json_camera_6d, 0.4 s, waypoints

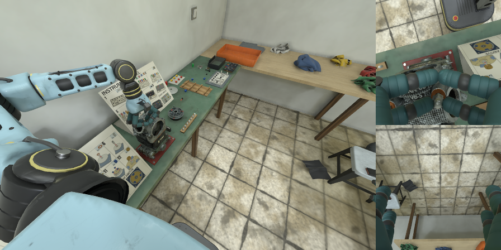R 482 173 284, 17 40 90, -85 -39 34, 112, tips 19 -66 131, 19 66 131, -19 66 131, -19 -66 131. L -166 -1 574, 18 77 61, -72 52 -45, 0, tips 19 7 108, 19 -7 108, -19 -13 108, -19 12 108. Base. Head 31 49. Camera 1466, 0 -66 -75
{"right": {"position": [0.482, 0.173, 0.284], "rotation": [-0.492, 0.827, -0.274, -0.853, -0.394, 0.342], "gripper": 0.112, "thumb": [0.019, -0.066, 0.131], "index": [0.019, 0.066, 0.131], "middle": [-0.019, 0.066, 0.131], "ring": [-0.019, -0.066, 0.131]}, "left": {"position": [-0.166, -0.001, 0.574], "rotation": [0.668, 0.363, -0.650, -0.723, 0.525, -0.449], "gripper": 0.000, "thumb": [0.019, 0.007, 0.108], "index": [0.019, -0.007, 0.108], "middle": [-0.019, -0.013, 0.108], "ring": [-0.019, 0.012, 0.108]}, "base": [0.000, 0.000, 0.000], "head": [0.548, 0.850]}

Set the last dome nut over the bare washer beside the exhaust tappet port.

{"right": {"position": [0.482, 0.173, 0.285], "rotation": [-0.492, 0.827, -0.274, -0.853, -0.394, 0.342], "gripper": 0.112, "thumb": [0.019, -0.066, 0.131], "index": [0.019, 0.066, 0.131], "middle": [-0.019, 0.066, 0.131], "ring": [-0.019, -0.066, 0.131]}, "left": {"position": [-0.175, 0.003, 0.570], "rotation": [0.240, 0.538, -0.808, -0.969, 0.187, -0.163], "gripper": 0.000, "thumb": [0.019, 0.007, 0.107], "index": [0.019, -0.005, 0.107], "middle": [-0.019, -0.011, 0.108], "ring": [-0.019, 0.010, 0.107]}, "base": [0.000, 0.000, 0.000], "head": [0.548, 0.850]}
